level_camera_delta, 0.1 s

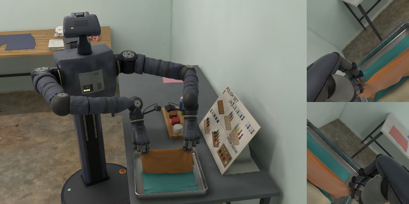R -51 914 1116, -1 100 2, 25 2 -97, 0, tips 17 34 123, 24 46 124, 6 44 124, -10 43 56, -22 42 51. L 143 913 1140, 0 100 2, 2 -2 100, 0, tips 15 -41 122, 24 -53 124, 7 -53 124, -10 -43 56, -22 -42 51. Base. Camera 1070, -1 50 86, 100 1 0

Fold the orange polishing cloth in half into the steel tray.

R497500511500499500500t500517494i496493496m499494496r500500500l500500500 L495500512500500500500t502486494i497507497m499506497r500500500l500500500 B500500500
